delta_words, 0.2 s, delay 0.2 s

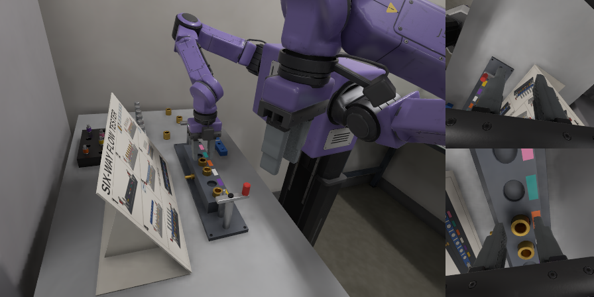R -21 448 675, 0 100 -1, 94 0 34, 40. L 108 204 316, 0 100 0, -73 0 -68, 41. Base. Camera 534, 5 53 85, 100 -10 0

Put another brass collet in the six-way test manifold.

R left 36 up 63 away 89 cw 8 open 18 L away 1 B500500500
